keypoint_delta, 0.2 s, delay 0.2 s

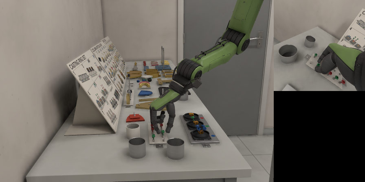R 73 372 774, 2 99 -14, -99 0 -12, 7, tips 15 31 125, 16 63 126, 6 43 74, -10 40 66. Base. Camera 406, -1 28 96, 100 4 0

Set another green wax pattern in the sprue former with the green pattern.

R500500500494500500504500501t500506500i500493500m500500500r500500500 B500500500
